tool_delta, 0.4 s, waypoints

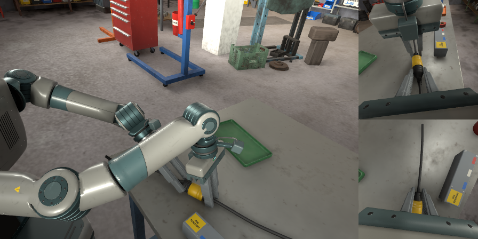R 117 577 423, 20 97 -13, -54 0 -84, 23. L 38 574 472, 65 64 -42, -54 0 -84, 33. Camera 599, 2 58 81, 100 -4 0

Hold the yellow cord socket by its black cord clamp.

R505502501500502501477 L496502493496499503490
